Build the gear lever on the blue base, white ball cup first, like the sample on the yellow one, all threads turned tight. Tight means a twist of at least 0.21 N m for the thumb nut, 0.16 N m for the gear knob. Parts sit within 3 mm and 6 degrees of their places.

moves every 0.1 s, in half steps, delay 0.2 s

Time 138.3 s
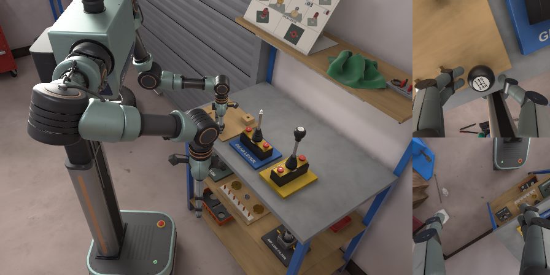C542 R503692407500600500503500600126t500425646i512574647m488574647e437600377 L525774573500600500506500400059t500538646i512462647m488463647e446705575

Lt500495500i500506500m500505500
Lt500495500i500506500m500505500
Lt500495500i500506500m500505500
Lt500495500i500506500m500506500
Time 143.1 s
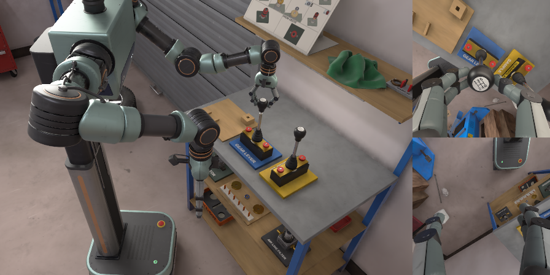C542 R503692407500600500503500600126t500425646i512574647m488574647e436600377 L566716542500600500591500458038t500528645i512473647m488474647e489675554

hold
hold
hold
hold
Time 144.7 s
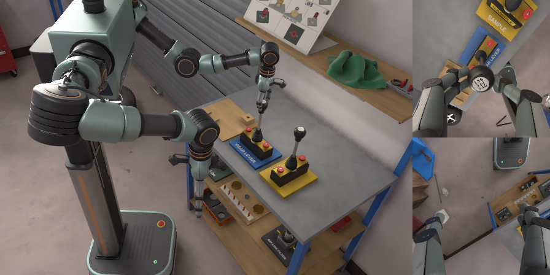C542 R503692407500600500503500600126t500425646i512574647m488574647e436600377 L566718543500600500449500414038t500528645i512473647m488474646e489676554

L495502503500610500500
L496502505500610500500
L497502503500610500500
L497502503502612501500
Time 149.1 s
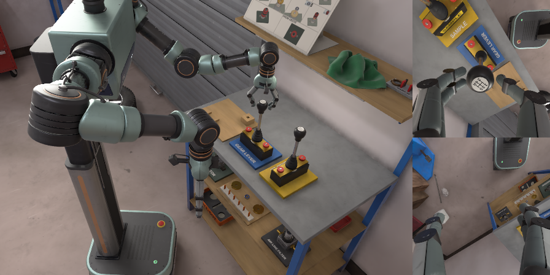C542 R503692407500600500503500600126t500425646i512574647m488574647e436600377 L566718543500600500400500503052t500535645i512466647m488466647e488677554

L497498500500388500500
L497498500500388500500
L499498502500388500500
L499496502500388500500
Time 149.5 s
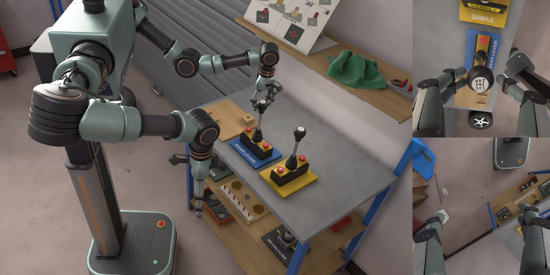C542 R503692407500600500503500600126t500425646i512574647m488574647e436600377 L566718543500600500422500437052t500535645i512466647m488466647e488676554

L497496503500388500500
L499498502501394498500
L499498502501400498500
L499498502498418499500
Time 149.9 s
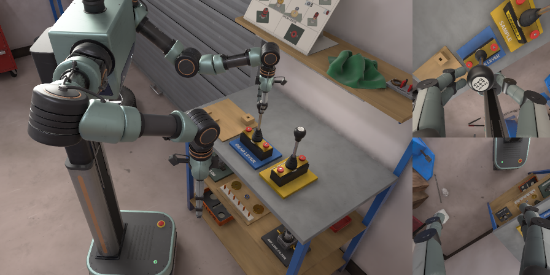C542 R503692407500600500503500600126t500425646i512574647m488574647e436600377 L566718542499600500502500400052t500535645i512466647m488466647e489676554

L497498503498452499500
L497498503500482500500
hold
hold
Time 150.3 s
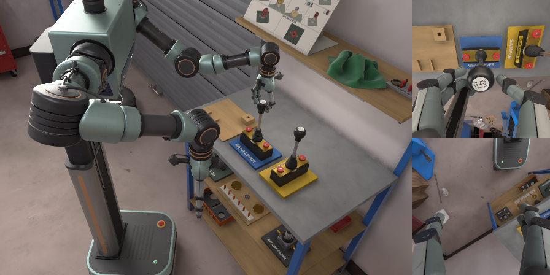C542 R503692407500600500503500600126t500425646i512574647m488574647e436600377 L566718542500600500548500412052t500535645i512466647m488466647e489676554

hold
hold
hold
L496500505
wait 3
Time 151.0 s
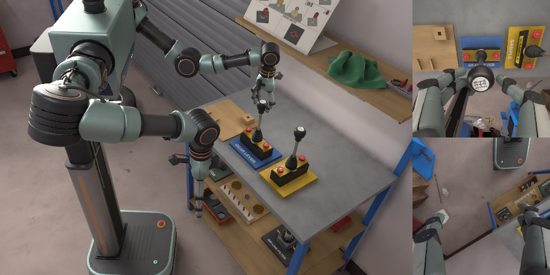C542 R503692407500600500503500600126t500425646i512574647m488574647e436600377 L566718542500600500548501413052t500535645i512466647m488466647e489676554

L497498503500502500500t500495500i500505500m500505500
L497498503500506500500
L497498503500510500500t500495500i500505500m500505500
L496498502500514500500t500495500i500505500m500505500
L496498502500530500500t500495500i500505500m500505500
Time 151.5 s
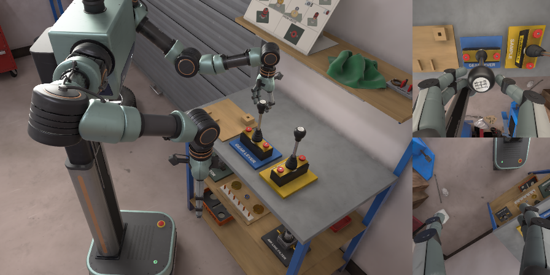C542 R503692407500600500503500600126t500425646i512574647m488574647e436600377 L566718543500600501547501412049t500533645i512468647m488468647e489676554

L496498502500550500500t500501500i500505500m500505500
L496498502500574500500t500496499i500503499m500503499
L496498502498594499500t500487497i500508498m500508498
L496498502498602499500t500479493i500513496m500512496
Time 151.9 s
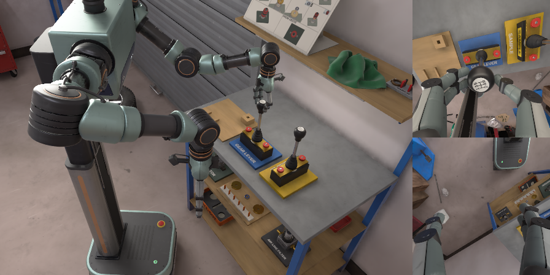C542 R503692407500600500503500600126t500425646i512574647m488574647e436600377 L566718543500600501526501404041t500530646i512472647m488472647e489676554

L496498505500606500500t500479493i500515496m500513496
L496498505500606500500t500479493i500517495m500515496
L496498505500604500500
L496498505500606500500
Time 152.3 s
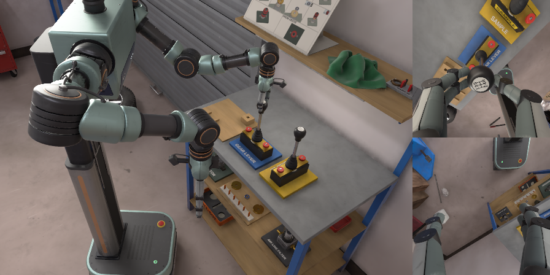C542 R503692407500600500503500600126t500425646i512574647m488574647e436600377 L566718543500600500456501410038t500528645i512472647m488473646e488676554

L496498505500604500500
L497498503500604500500
L497498503500604500500
L497498503500604500500
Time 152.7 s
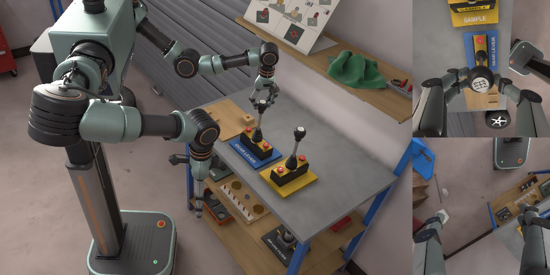C542 R503692407500600500503500600126t500425646i512574647m488574647e436600377 L566718543501600500406501466038t500528645i512473647m488473646e488677554

L497498503500606500500
L499498504500604500500
L499498504502606501500
L497498503502606501500
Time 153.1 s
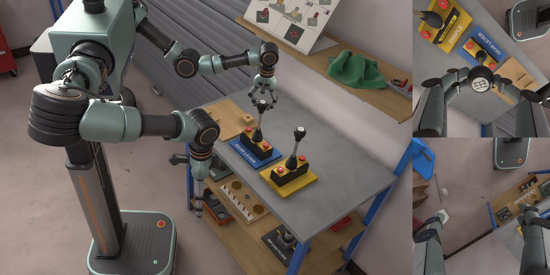C542 R503692407500600500503500600126t500425646i512574647m488574647e436600377 L566718543501600500405501531038t500528645i512473647m488473646e488677554

L497498503500604500500
L497498503499606502500
L497498503500604500500
L497498503500604500500
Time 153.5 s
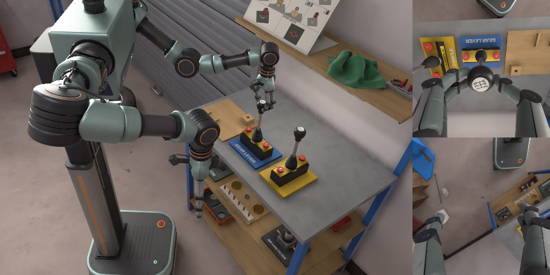C542 R503692407500600500503500600126t500425646i512574647m488574647e436600377 L566718543500600500462500592038t500528645i512473647m488473646e488676554

L499498502500606500500
L499498502500604500500
L499498502501606498500
L497498503501606498500
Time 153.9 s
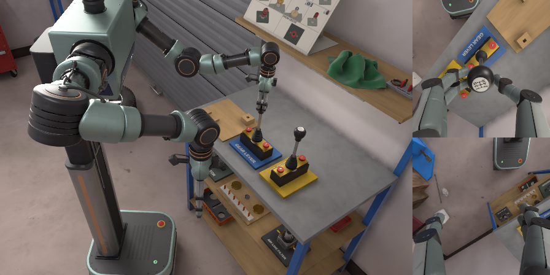C542 R503692407500600500503500600126t500425646i512574647m488574647e436600377 L566718543499600499535501594038t500528645i512473647m488473646e489676555

L496498502500604500500
L497498500500594500500
L499498502500578500500
L497498503500544500500
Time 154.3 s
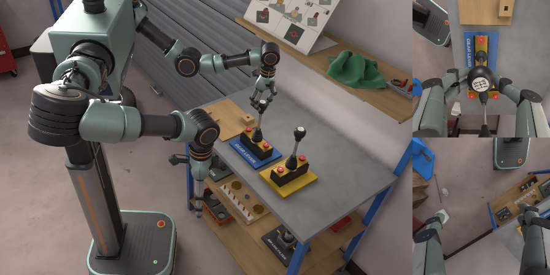C542 R503692407500600500503500600126t500425646i512574647m488574647e436600377 L566719543499600500590501544038t500528645i512473647m488473646e489676554

hold
hold
hold
L496498502501498498500t500490497i500509498m500508498
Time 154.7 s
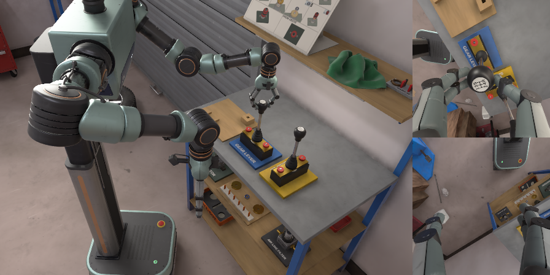C542 R503692407500600500503500600126t500425646i512574647m488574647e436600377 L567719543499600500600501508038t500528645i512473647m488473646e489675554

L496498502500494500500t500499500i500501500m500501500
L497498503498488499500t500501500i500498500m500498500
L497498503498480499500t500502500i500497500m500497500
L497498503500458500500t500503500i500496500m500496500
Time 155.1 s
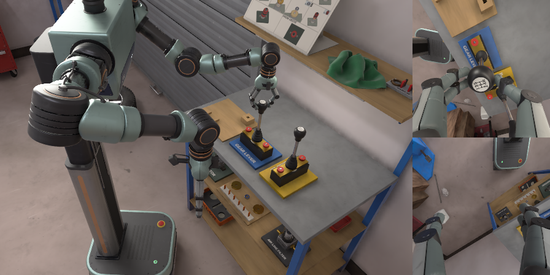C542 R503692407500600500503500600126t500425646i512574647m488574647e436600377 L566719543499600500599501510039t500529645i512472647m488473646e489675554

L497498503500436500500t500505500i500495500m500494500
L497498503500414500500t500505500
L497498503500402500500t500503500m500497500
L497498503500398500500
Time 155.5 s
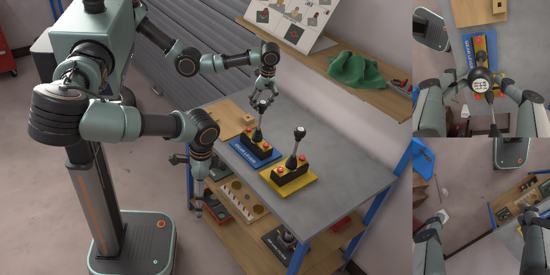C542 R503692407500600500503500600126t500425646i512574647m488574647e436600377 L566718543499600500592501539046t500532645i512468647m488469647e489676554

L497498503500396500500
L496498505500398500500
L495498503500398500500
L495498503500396500500
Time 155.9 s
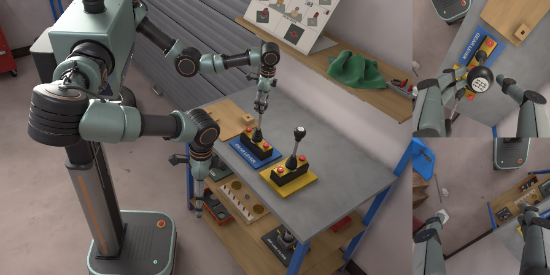C542 R503692407500600500503500600126t500425646i512574647m488574647e436600377 L567718543500600500534500594052t500535645i512466647m488466647e489676554

L496498502500396500500
L496498502500396500500
L496498502500396500500
L496498502500398500500
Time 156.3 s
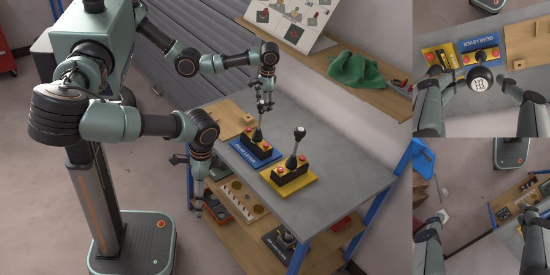C542 R503692407500600500503500600126t500425646i512574647m488574647e436600377 L566718543500600500460500592052t500535645i512466647m488466647e489676554

L496498502500396500500
L496498502500396500500
L496498502501396498500
L496498502501396498500
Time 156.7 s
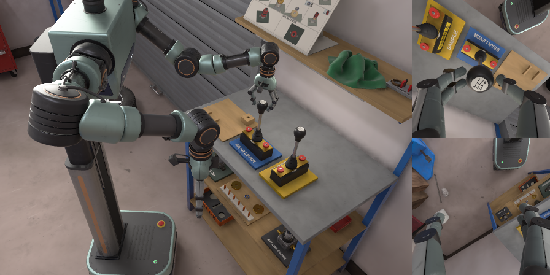C542 R503692407500600500503500600126t500425646i512574647m488574647e436600377 L566718543500600500413500548052t500535645i512466647m488466647e489676554

L497498500498396499500
L497498500498396499500
L497498503500398500500
L499498502500396500500
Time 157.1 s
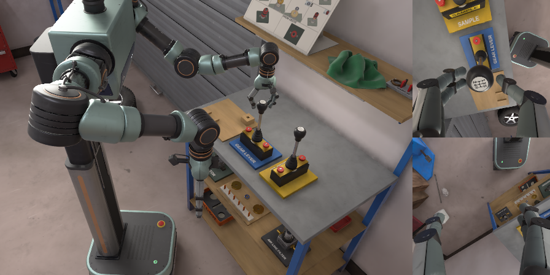C542 R503692407500600500503500600126t500425646i512574647m488574647e436600377 L566718543500600500403500474052t500535645i512466647m488466647e488677554

L499498502500398500500
L497498500500396500500
L497498500500396500500
L499498502500396500500
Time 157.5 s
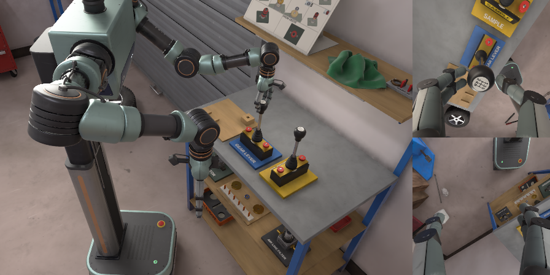C542 R503692407500600500503500600126t500425646i512574647m488574647e436600377 L566718543500600500455500411052t500535645i512466647m488466647e488676554

L499498502500400500500
L497498503500410500500
L497498503501424498500
L497498503501456498500
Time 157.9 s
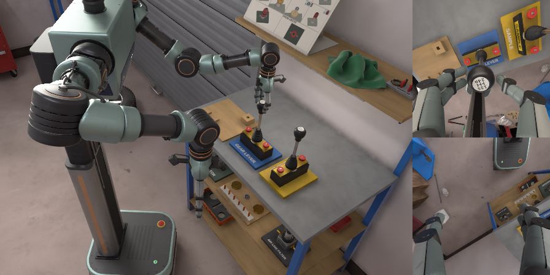C542 R503692407500600500503500600126t500425646i512574647m488574647e436600377 L566718542499600500518500402052t500535645i512466647m488466647e489676554

hold
hold
hold
L497498503500504500500t500495500i500505500m500505500
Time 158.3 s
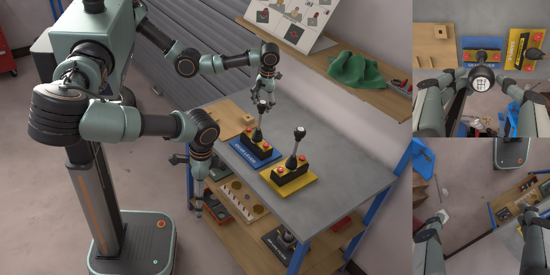C542 R503692407500600500503500600126t500425646i512574647m488574647e436600377 L566718543500600501552501415052t500535645i512466647m488466647e489676554

L497498503500506500500
L497498503498508499500t500495500i500505500m500505500
L497498503498514499500t500495500i500506500m500505500
L497498503500530500500t500495500i500506500m500505500
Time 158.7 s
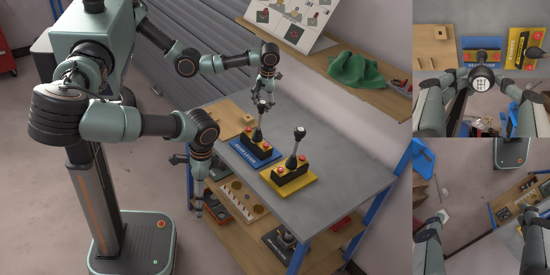C542 R503692407500600500503500600126t500425646i512574647m488574647e436600377 L566718543500600501550501413045t500531645i512469647m488470647e489676554

L496498502500550500500t500501500i500501500m500505500
L496498502500574500500t500495499i500504499m500503499
L496500502500596500500t500487496i500509497m500508498
L497498503500604500500t500479493i500515495m500512496
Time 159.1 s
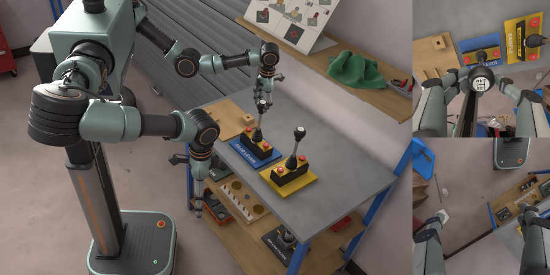C542 R503692407500600500503500600126t500425646i512574647m488574647e436600377 L566718543500600501531501405041t500530646i512472647m488473647e489676554

L497498503500606500500t500479493i500515495m500513496
L496498505500606500500i500516496m500514496
L496498505500606500500
L496498505500604500500
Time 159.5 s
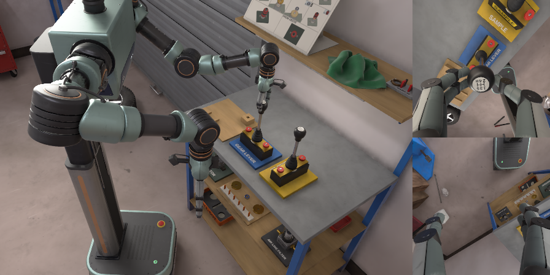C542 R503692407500600500503500600126t500425646i512574647m488574647e436600377 L566719543500600501451501413038t500528645i512473646m488474646e488676554

L496498505500604500500
L496498505500608500500
L497498503500608500500
L497498503499606502500
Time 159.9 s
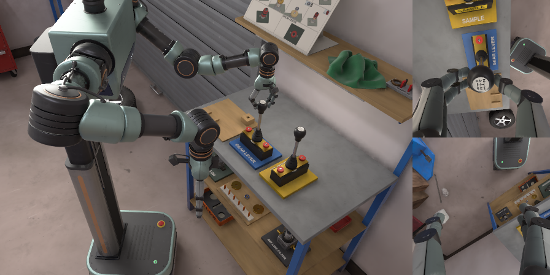C542 R503692407500600500503500600126t500425646i512574647m488574647e436600377 L566719543501600500404501471038t500528645i512473646m488474646e488677554

L497498503500606500500
L497498503500606500500
L497498503500606500500
L497498503500606500500
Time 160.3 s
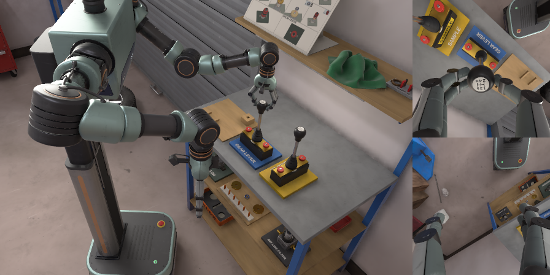C542 R503692407500600500503500600126t500425646i512574647m488574647e436600377 L566719543501600500412501547038t500528645i512473646m488474646e488677554

L497498503500606500500
L497498503502604501500
L497498503502604501500
L497498503500604500500
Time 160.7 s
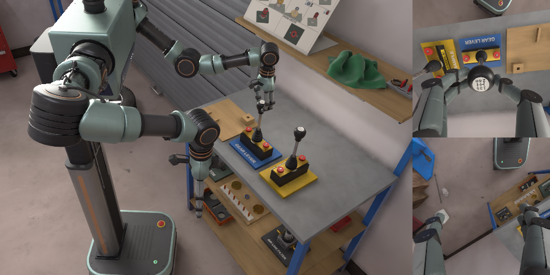C542 R503692407500600500503500600126t500425646i512574647m488574647e436600377 L566719543500600499470501595038t500528645i512473646m488474646e488677554

L497498503500608500500
L499498502500606500500
L499498502500608500500
L499498502500606500500
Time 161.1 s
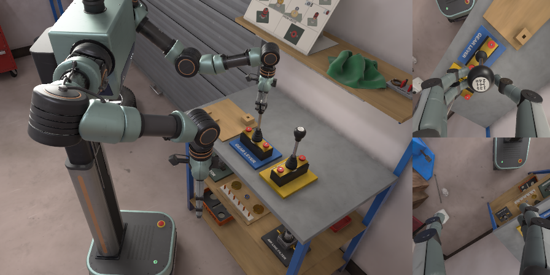C542 R503692407500600500503500600126t500425646i512574647m488574647e436600377 L566719543499600500544501590038t500528645i512473646m488474646e489676554

L499498502500604500500
L497498500500592497500
L496498502500576497500
L496496502500546500500
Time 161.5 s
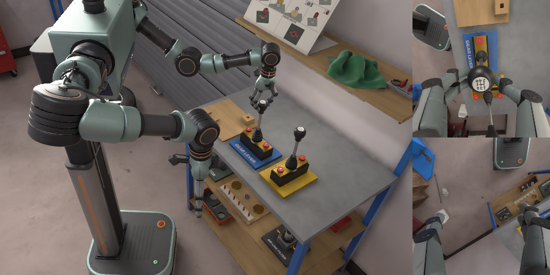C542 R503692407500600500503500600126t500425646i512574647m488574647e436600377 L567719543499600500594501535038t500528645i512473646m488474646e489675554

hold
hold
hold
L497498503
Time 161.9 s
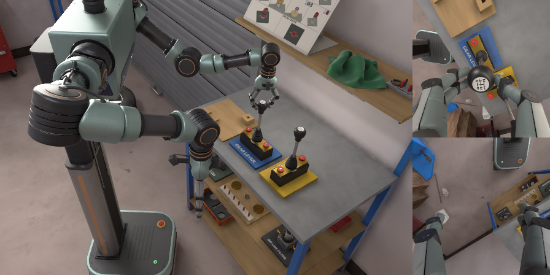C542 R503692407500600500503500600126t500425646i512574647m488574647e436600377 L566719543499600500600501508038t500528645i512473647m488474646e489676554

Lt500485496i500512497m500511497
L497496503500498500500t500495499i500504499m500504499
L497498503500494500500t500501500i500499500m500499500
L497498503500488500500t500502500i500498500m500498500
L497498503498480499500t500503500i500497500m500497500
L497498503498458499500t500504500i500496500m500496500
L497498503500434500500t500505500i500495500m500494500
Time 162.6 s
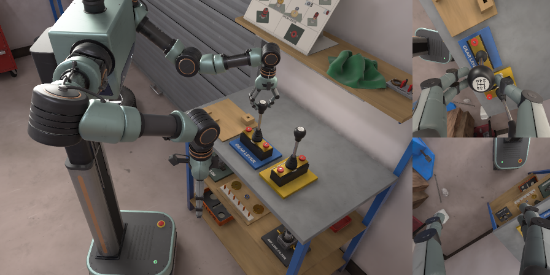C542 R503692407500600500503500600126t500425646i512574647m488574647e436600377 L567719543499600500599501512042t500530645i512471647m488472646e489675554

L497498503500414500500t500503500
L497498503500404500500i500498500m500497500
L496498505500398500500
L496498505500396500500
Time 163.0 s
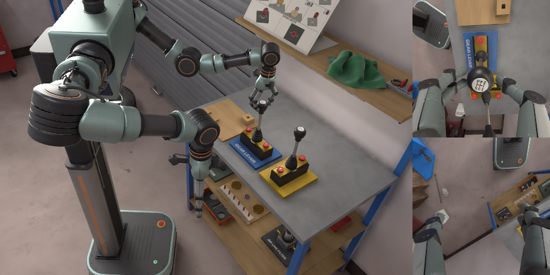C542 R503692407500600500503500600126t500425646i512574647m488574647e436600377 L567719543499600500584501554051t500535645i512467647m488467646e489676554

L495498503500396500500
L496498502500398500500
L496498502500398500500
L496498502500396500500
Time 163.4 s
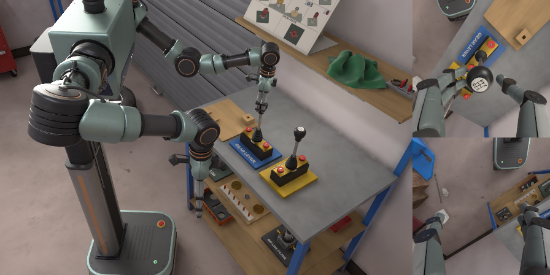C542 R503692407500600500503500600126t500425646i512574647m488574647e436600377 L566719543500600500524500597052t500535645i512466647m488466646e489676554

L496498502500396500500
L496498502500396500500
L495498503500396500500
L495500503500396500500
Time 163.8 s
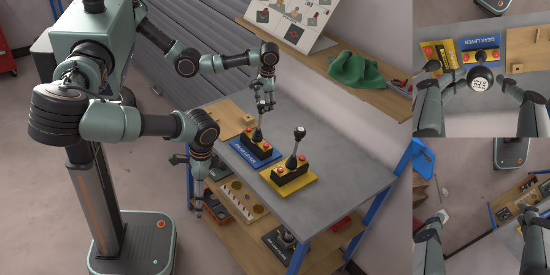C542 R503692407500600500503500600126t500425646i512574647m488574647e436600377 L566719543500600500451500587052t500535645i512466647m488466646e489676554

L496498502498396499500
L497498500498396499500
L497498500500394500500
L496498502500396500500
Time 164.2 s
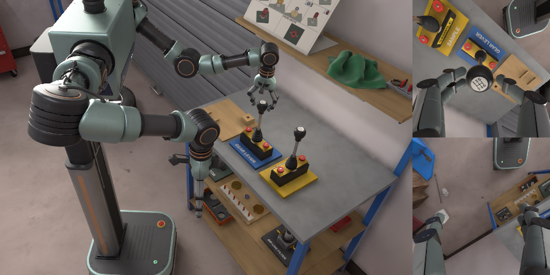C542 R503692407500600500503500600126t500425646i512574647m488574647e436600377 L566719543500600500404500529052t500535645i512466647m488466646e488677554

L497498500500396500500
L497498500500394500500
L499498502500394500500
L497498503500398500500
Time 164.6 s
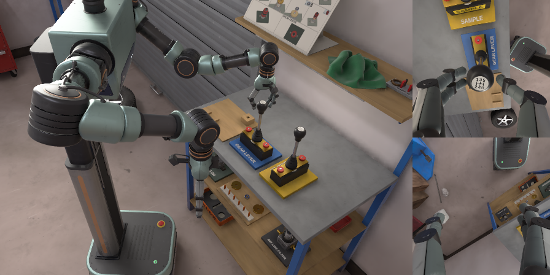C542 R503692407500600500503500600126t500425646i512574647m488574647e436600377 L566719543500600500410500456052t500535645i512466647m488466646e488677554

L497498503500396500500
L499498502500396500500
L499498502500394500500
L499498502500400500500
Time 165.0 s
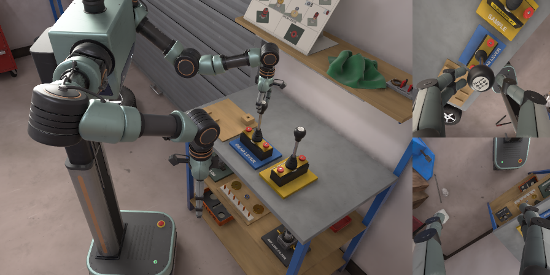C542 R503692407500600500503500600126t500425646i512574647m488574647e436600377 L566719543500600500466500406052t500535645i512466647m488466646e488676554

L499498502501408498500
L497498503501424498500
L496498502500456500500
hold
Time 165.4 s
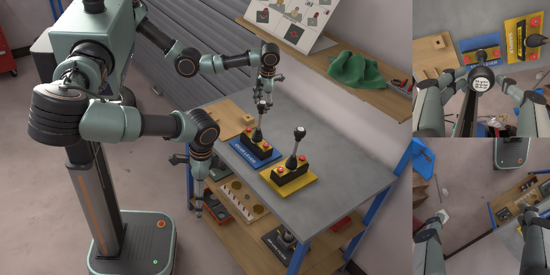C542 R503692407500600500503500600126t500425646i512574647m488574647e436600377 L566719543499600501538501407052t500535645i512466647m488466646e489676554

hold
hold
L497498503498502499500t500495500i500505500m500505500
L497498503498506499500
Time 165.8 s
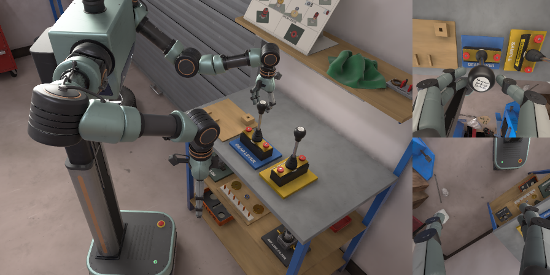C542 R503692407500600500503500600126t500425646i512574647m488574647e436600377 L566719543499600501555501417052t500535645i512466647m488466646e489676554

L497498503500510500500i500505500
L497498503500514500500t500495500i500505500m500505500
L496498502500530500500t500495500i500505500m500505500
L496498502500550500500t500501500i500501500m500500501
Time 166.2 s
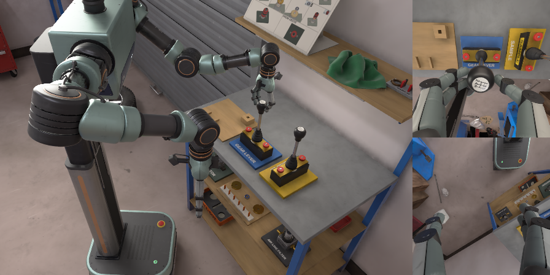C542 R503692407500600500503500600126t500425646i512574647m488574647e436600377 L566719543500600500551501414043t500531645i512471647m488471646e489676554

L496498502500574500500t500493498i500505499m500504499
L496500502500596500500t500485496i500510497m500510497
L497500503500604500500t500479493i500515495m500515495
L496498505500606500500i500515496m500514496
